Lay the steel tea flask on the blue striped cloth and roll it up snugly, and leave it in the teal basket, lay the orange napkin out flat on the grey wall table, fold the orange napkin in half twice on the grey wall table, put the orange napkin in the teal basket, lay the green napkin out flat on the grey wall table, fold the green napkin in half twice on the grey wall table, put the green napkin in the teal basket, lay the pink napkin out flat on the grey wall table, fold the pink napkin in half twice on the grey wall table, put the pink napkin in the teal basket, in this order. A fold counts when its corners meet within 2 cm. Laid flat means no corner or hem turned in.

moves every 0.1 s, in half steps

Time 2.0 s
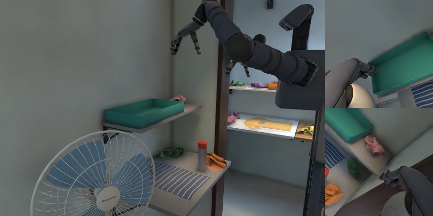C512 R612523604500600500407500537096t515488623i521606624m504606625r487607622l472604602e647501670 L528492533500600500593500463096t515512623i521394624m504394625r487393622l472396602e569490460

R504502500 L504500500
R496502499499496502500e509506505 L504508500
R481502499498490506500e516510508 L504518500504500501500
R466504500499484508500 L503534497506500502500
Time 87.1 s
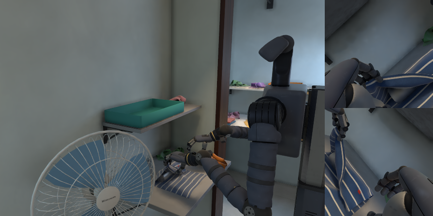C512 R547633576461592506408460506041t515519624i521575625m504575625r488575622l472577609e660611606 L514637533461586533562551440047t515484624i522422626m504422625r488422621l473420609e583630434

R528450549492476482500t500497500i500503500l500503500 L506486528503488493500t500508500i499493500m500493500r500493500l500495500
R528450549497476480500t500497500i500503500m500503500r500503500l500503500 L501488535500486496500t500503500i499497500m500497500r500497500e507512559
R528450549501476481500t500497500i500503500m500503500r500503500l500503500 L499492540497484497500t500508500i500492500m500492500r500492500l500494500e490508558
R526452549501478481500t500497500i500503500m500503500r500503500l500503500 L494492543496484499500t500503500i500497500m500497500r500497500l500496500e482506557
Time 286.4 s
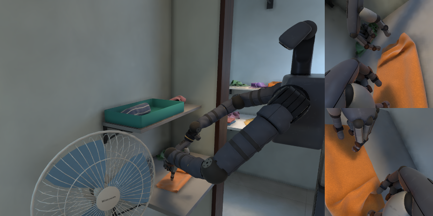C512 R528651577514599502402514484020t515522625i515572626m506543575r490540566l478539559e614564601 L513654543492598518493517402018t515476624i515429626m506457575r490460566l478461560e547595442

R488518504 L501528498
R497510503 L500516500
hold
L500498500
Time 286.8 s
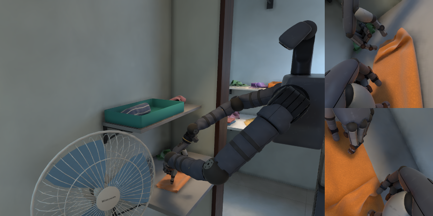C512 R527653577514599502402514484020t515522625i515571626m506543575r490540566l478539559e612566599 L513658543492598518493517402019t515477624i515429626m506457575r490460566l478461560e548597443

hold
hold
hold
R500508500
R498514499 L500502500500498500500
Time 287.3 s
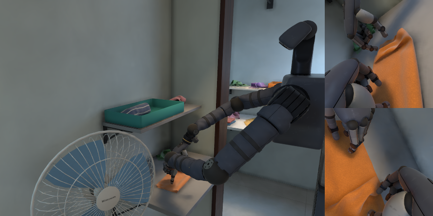C512 R527655577514599502402514484020t515522625i515571626m506543575r490540566l478539559e612566599 L513658543492598518494517402019t515477624i515429626m506457575r490460566l478461560e548597442

R497516497
R496514499502498501500 L500502500
R498514499 L500502500
R498512499 L500502500
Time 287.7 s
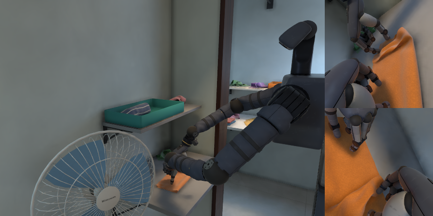C512 R526658577514599503402514484020t515522625i515571626m506543575r490540566l478539559e611569597 L513659543492598518494517402019t515477624i515429626m506457575r490460566l478461560e548597443

R498508499
hold
Lt500501500
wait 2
L500502500
hold
R502502501
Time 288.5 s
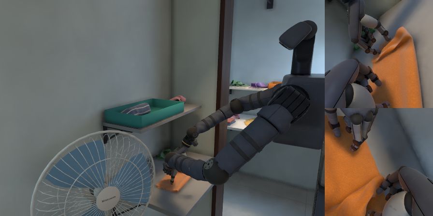C512 R526659577514599503402514484020t515522625i515571626m506543575r490540566l478539559e611570596 L513659543492598518494517402019t515477624i515429626m506457575r490460566l478461560e548597443

L500504500
R504502506
R505500510
R506500513 Lt500502500
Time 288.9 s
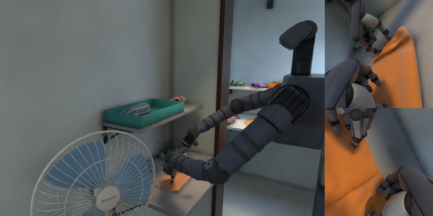C512 R527659578513599503402514484020t515522625i515571626m506543575r490540566l478539559e612570597 L513659543492598518494517402019t515477624i515429626m506457575r490460566l478461560e548597443

R508500512
R508502512 L500502500
R508502514
R508502514 L500504500
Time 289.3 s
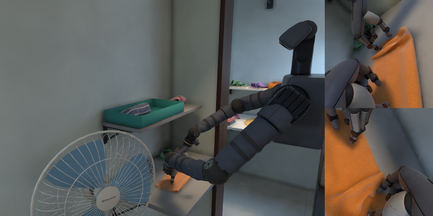C512 R529659581513599503402514484020t515522625i515571626m506543575r490540566l478539559e614570599 L513659543492598518494517402020t515477624i515429626m506457575r490460566l478461560e548597443

R508502512 Lt499501501
R508502514
R508502514
R508502514
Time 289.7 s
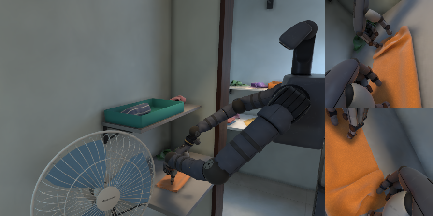C512 R530659584513599503402514484020t515522625i515571626m506543575r490540566l478539559e616570600 L513659543492598518494517402019t515477625i515429626m506457575r490460566l478461560e548597443

R506502511
R503502508
Lt500502500
hold
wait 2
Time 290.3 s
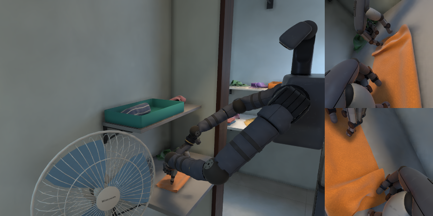C512 R531659585513599503402514484020t515522625i515571626m506543575r490540566l478539559e617570601 L513659543492598518494517402019t515477625i515429626m506457575r490460566l478461560e548597443

R503502503
R507504505
R508504507
R509504510
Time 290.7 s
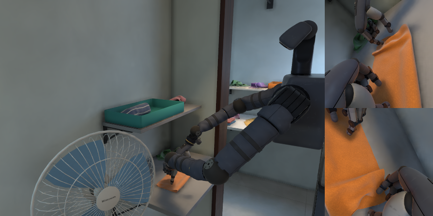C512 R532659586513599503402513484020t515522625i515571626m506543575r490540566l478539559e618570602 L513659543492598518494517402019t515477624i515429626m506457575r490460566l478461560e548597443

R511504511i500499499
R511504511i499499499
R510502508
R508502507 Lt500502500
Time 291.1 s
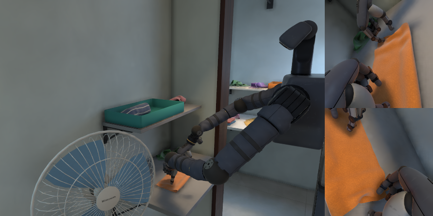C512 R534659588513599503402514484020t515522625i515571625m506543575r490540566l478539559e620569604 L513659543492598518494517402020t515477624i515429626m506457575r490460566l478461560e548597443

R507502509
R509502510
R508502507i500500501
hold
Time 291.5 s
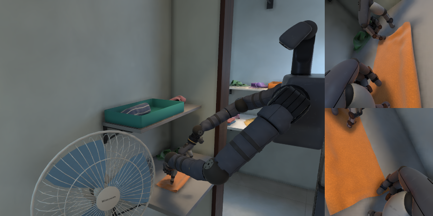C512 R536659590513599503402513484020t515522625i515571625m506543575r490540566l478539559e621569605 L513659543492598518494517402020t515477624i515429626m506457575r490460566l478461560e548597443

hold
hold
hold
R500496500
R503488499
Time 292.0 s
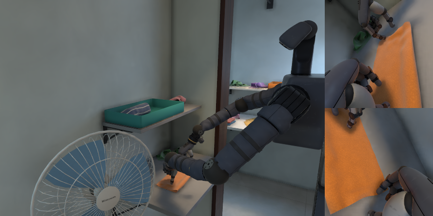C512 R536659590513599503402514484020t515522625i515571626m506543574r490540566l478539559e621569605 L513659543492598518494517402020t515478624i515429626m506457575r490460566l478461560e548597443

R503482493499502497500
R505478487
R508482479
R510490474 Lt500501500
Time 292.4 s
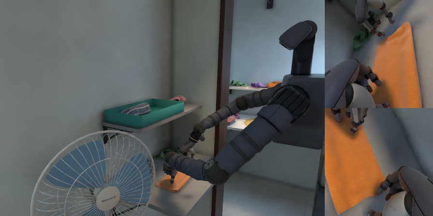C512 R538655586514599502402515485020t515522625i515571626m506543574r490540566l478539559e623566607 L513659543492598518494517402020t515478624i515429626m506457575r490460566l478461560e548597443

R511498472 Lt499501500
R512504475
R511512476
R507518481
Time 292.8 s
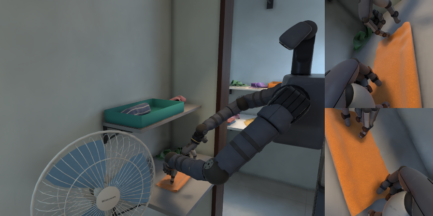C512 R541656581514599502402515485020t515522625i515571626m506543574r490540566l478539559e624567608 L513659543492598518494517402020t515478624i515429626m506457575r490460566l478461560e548597443

R504520489 Lt500501501
R501516498
R498508499
hold
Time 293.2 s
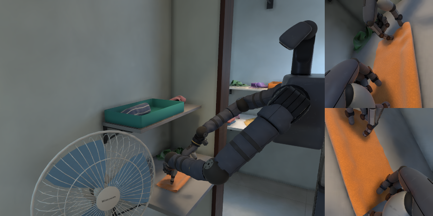C512 R541659580514599502402515484020t515522625i515571626m506543574r490540566l478539559e623569606 L513659543492598518494517402020t515477625i515429626m506457575r490460566l478461560e548597443

hold
hold
hold
R499502502
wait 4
R499502502
R499504502
hold
R503504497
R509504493499502502500 L497506501t500501500
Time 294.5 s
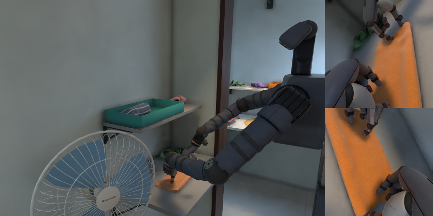C512 R541659580514599502402514484020t515522625i515571626m506543574r490540566l478539559e623569606 L513659543492598518494517402019t515477625i515429626m506457575r490460566l478461560e548597443

R517504489497504501500 L495506502
R525504484496506499500 L492506503
R527502480496508499500 L490506505t498501500
R527502476498508499500 L491504507
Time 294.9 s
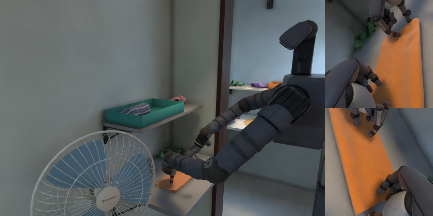C512 R546659576513599500402513488020t515522625i515571626m506543574r490540566l478539559e627570608 L511659543492598518494517402020t516477625i515429626m506457575r490460566l478461560e548596444

R527502476498508499500 L493504508
R527502476496506499500 L493504508t498501500
R527502476496506499500i501500499 L493504506t498500499
R525500473496508499500 L495504509
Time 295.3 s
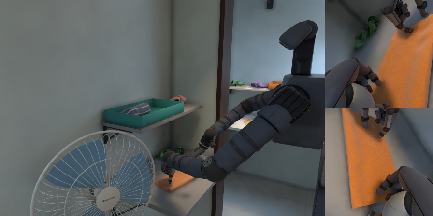C512 R551659571514599497401513494020t515522625i515571625m506543575r490540566l478539559e632572609 L510659545492598518494517402020t515478624i515429626m506457575r490460566l478461560e547596447

R522500472496508499500 L496502511t498500500
R519500473498508499500 L498500512t498500500
R521500474498508499500i499500501 L499502513
R522500472497508501500 L500502511
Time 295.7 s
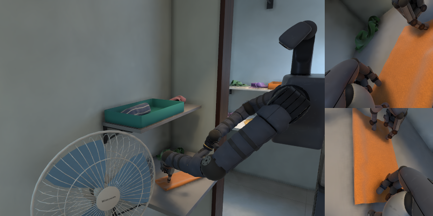C512 R556659565514599494401514500020t515522625i516571625m506543575r490540566l478539559e635575609 L509659548492598518494517402021t513478624i515429626m506457575r490460566l478461560e547596449

R520502471496506500500 L500502511t501499500
R518502470496506499500 L501502513
R516500470498508499500 L503502514t502498501
R514500469498508499500i500499500 L503502514
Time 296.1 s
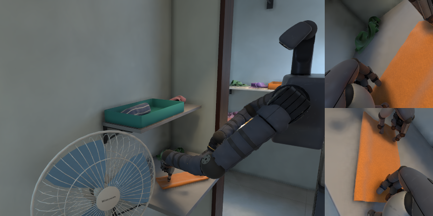C512 R560659558513599491401514505020t515522625i515572626m506543575r490540566l478539559e638579608 L509659550492598518494517402020t513478624i515429626m506457575r490460566l478461560e548596452

R514500469496508500500 L506502513
R514500469496508500500 L508502514t502498500
R513502471498508499500 L509502516
R510502469498506499500 L509502516
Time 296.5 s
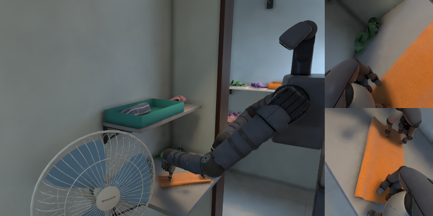C512 R563659551512599488402514511020t515522625i515571626m506543575r490540566l478539559e639583606 L511659553492598518494517402019t514477625i515429626m506457575r490460566l478461560e548596455

R510504469497506501500 L509502514t502499500
R510502469497508501500 L509502514
R508500469496508499500 L511502515500500500500
R505500470496508499500 L514502514t502500500
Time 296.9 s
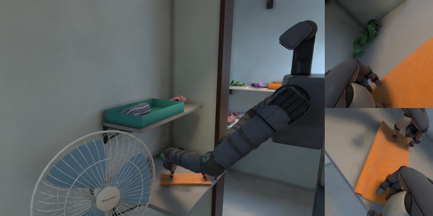C512 R565659544511598485402514516020t515522625i515571626m506543575r490540566l478539559e639586604 L513659556492598517494517402019t515477625i515429626m506457575r490460566l478461560e548596457

R505500470497508501500 L514504514
R505500470497506501500 L515504512
R503500469497506501500 L516502513
R501498470497508501500 L518502514t502500500
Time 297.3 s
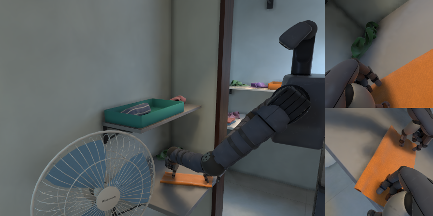C512 R566659537510598483403513521020t515522625i515571626m506543575r490540566l478539559e638590600 L516659559492598517494517402019t515477624i515429626m506457575r490460566l478461560e549597458

R500498472497508501500 L520504514
R501500470497508501500 L521504512
R501502475498506499500 L520504510
R499500480498504499500 L516504508
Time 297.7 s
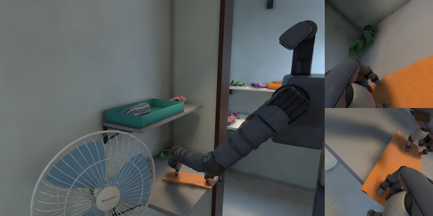C512 R567659531508598480405513526020t515522625i515571626m506543575r490540566l478539559e637594596 L520659562492598517494517402019t515477624i515429626m506457575r490460566l478461560e550597459

R498500489 L509504504
Lt502501500
R500500500500502500500 L502504501
hold
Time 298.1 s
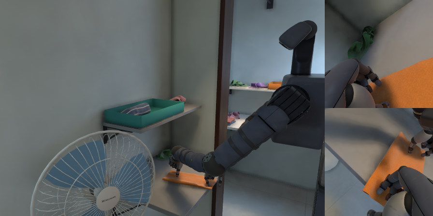C512 R566659530508598480405514528020t515522625i515571626m506543575r490540566l478539559e637595595 L521659563492598517494517402019t515477624i515429626m506457575r490460566l478461560e551598460

hold
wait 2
R500502500
L503506503t503501501
R500504500 L508506507
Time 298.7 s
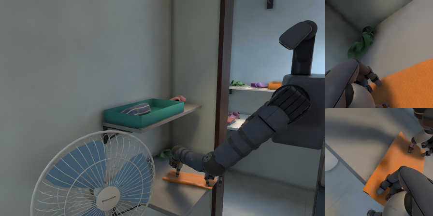C512 R566659529508598480405514528020t515522625i515571626m506543575r490540566l478539559e637595595 L521659563492598517494517402021t514479624i515429626m506457575r490460566l478461560e551598460

L511508511
R500504500 L512508513t504498500
L512508513
R503504499 L513506511t505497500
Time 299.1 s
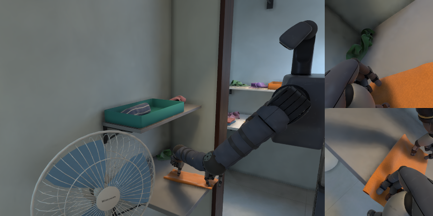C512 R566659529508598480405513528020t515522625i515571626m506543575r490540566l478539559e637595595 L524659566492598517494517402021t514479625i515429626m506457575r490460566l478461560e551598462

R505506498 L511506511
R505506498 L512504513t504498500
R507504498 L512504513
R507504498 L510504513
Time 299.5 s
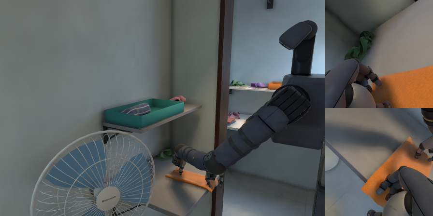C512 R567660529508598480405513528020t515522625i515571626m506543575r490540566l478539559e637596595 L526659568492598517494517402019t517477625i515429626m506457575r490460566l478461560e552598464

R503502499 L507504509t502499500
hold
Lt501499500
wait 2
Lt500500499
hold
R500494500t500499500i500502500 L500496500t500502500i500498500
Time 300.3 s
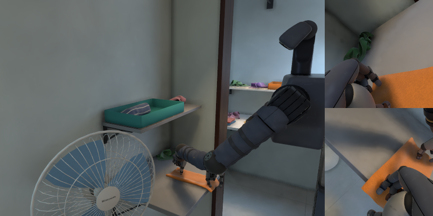C512 R568660529508598480405514528020t515522625i515571626m506543575r490540566l478539559e638596594 L527659569492598517494517402019t516477624i515429626m506457575r490460566l478461560e553598465

R502484501 L499482497
R506476502499500504500t500496500i500505500 L497466490503498499500t499505501i500496500
R509474505501498509500t500496500 L500454478504494495500
R513480510502498511500t500496500i500504500 L507456464505488491500t499504500i500496500
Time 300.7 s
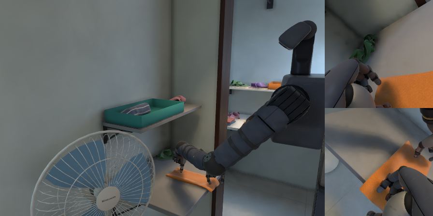C512 R568655529505598480404511528025t515519625i515575626m506543575r490540566l478539559e639595596 L527653567493598519496519402025t516481625i515425626m506457575r490460566l478461560e551598460

R516492513502500516500 L513468451509484488500
R518498515501500520500t500497500i500502500 L518480443509482488500t500502500i500498500
R517500517502498518500 L522486438509484488500
R517500517502500516500t500498500 L524490438509486488500t500502500i500498500
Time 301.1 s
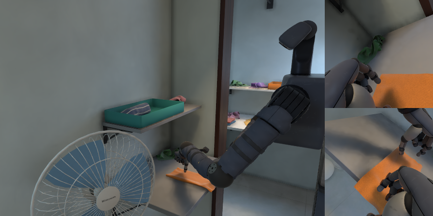C512 R572654533492598481404498527030t515516625i515578626m506543575r490540566l478539559e648595600 L531647555499597525511525404029t515484625i515423626m506457575r490460566l478461560e554602443

R515500517502500516500i500501500 L525492441508486490500
R514502518502500518500t500498500i500502500e536496512 L529494443508486490500t500502500i500498500
R514502518502498518500 L533494442507486488500
R516500515502498518500t500498500i500502500 L537498444508484490500t500502500i500498500
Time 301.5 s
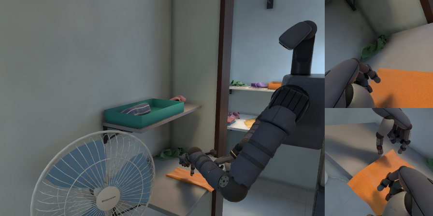C512 R574654537480596482405485526032t515514625i515580626m506543575r490540566l478539559e656594602 L537645542503595531523529407032t515485625i515421626m506457575r490460566l478461560e561605428

R516502515501500520500 L542502448513482494500t500502500
R516504515503502520500t500498500i500502500 L547506452517482496500t500502500i500498500
R514506514504502519500 L548510454516484498500
R512508513502502518500t500498500i500502500 L550516455515484499500t500502500i500498500
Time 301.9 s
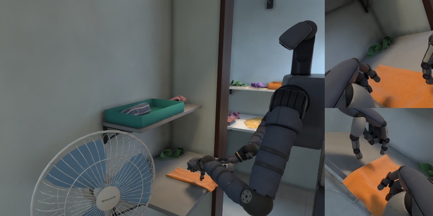C512 R577654540466593484408471526035t515512625i515581626m506543575r490540566l478539559e666595602 L547646531502591542537538415035t515487625i515419626m506457575r490460566l478461560e576608414

R512510513502502518500 L549520457514484501500
R513512511503502520500t500498500i500502500 L548522459516484502500t500502500i500498500
R512514509504502523500 L549526461519482501500t500502500
R510516508503504525500t501498500i500502500e524512483 L542532469521480502500t500502500i500498500
